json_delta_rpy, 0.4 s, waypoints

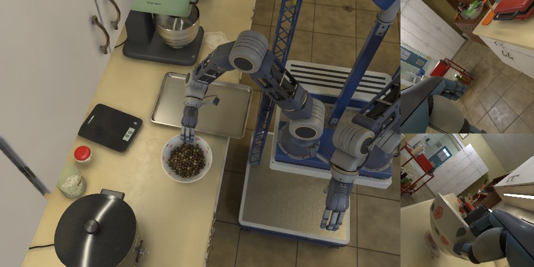R 307 -536 99, 52 0 -85, 85 1 52, 0, tips 13 32 104, 18 43 105, 5 44 104, -10 49 102. L 589 -99 349, 0 0 -100, -100 0 0, 81, tips 13 10 103, 18 -89 104, 3 -89 105, -11 -90 102. Camera 1013 -343 1341, -51 -11 -86, -20 98 -1

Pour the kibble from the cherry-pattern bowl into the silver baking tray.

{"right": {"position": {"x": -0.6, "y": 1.0, "z": 0.8}, "rotation": {"roll": 0.0, "pitch": -1.1, "yaw": 0.5}, "thumb": {"thumb_x": 5.1, "thumb_y": 34.1, "thumb_z": -19.8}, "index": {"index_x": -3.3, "index_y": -21.2, "index_z": -11.4}, "middle": {"middle_x": -0.5, "middle_y": -7.9, "middle_z": -4.8}, "ring": {"ring_x": 0.2, "ring_y": -4.0, "ring_z": -1.5}}, "left": {"position": {"x": 0.0, "y": 0.0, "z": -0.1}, "rotation": {"roll": 0.0, "pitch": -0.1, "yaw": 0.0}}}
